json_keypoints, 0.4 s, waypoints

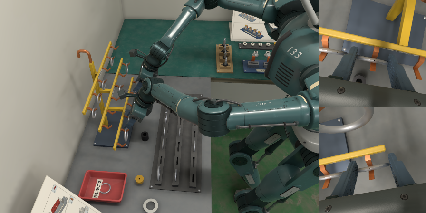R 626 -183 92, 50 -2 -87, -8 -100 -2, 52. L 638 16 93, 50 -4 -87, -7 -100 1, 51. Base. Camera 459 794 969, 5 -70 -72, -100 -4 -4
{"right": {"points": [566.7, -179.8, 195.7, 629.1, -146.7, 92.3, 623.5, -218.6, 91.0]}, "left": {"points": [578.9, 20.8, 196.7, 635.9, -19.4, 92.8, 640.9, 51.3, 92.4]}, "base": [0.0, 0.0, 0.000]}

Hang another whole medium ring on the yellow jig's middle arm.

{"right": {"points": [564.2, -179.8, 195.7, 626.7, -139.7, 92.1, 620.2, -225.3, 90.6]}, "left": {"points": [575.6, 20.3, 195.3, 632.6, -27.2, 91.7, 638.7, 58.4, 91.4]}, "base": [-0.5, 0.2, 0.000]}
